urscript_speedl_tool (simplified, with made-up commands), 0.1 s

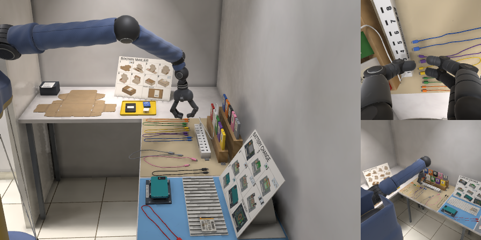R 49 880 1966, 10 100 2, -98 9 17, 21, tips 0 -22 159, 15 20 160, -15 21 160. Base. Camera 1012, 1 42 91, 100 -3 0

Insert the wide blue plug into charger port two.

speedl(in_tool([0.010, 0.007, 0.084, -0.16, 0.11, 1.90]), a=5)
rq_move(220)
set_thumb([0.000, 0.000, 0.000])
set_index([0.000, 0.000, 0.000])
set_middle([0.000, 0.000, 0.000])
set_base([0.000, 0.000, 0.00])
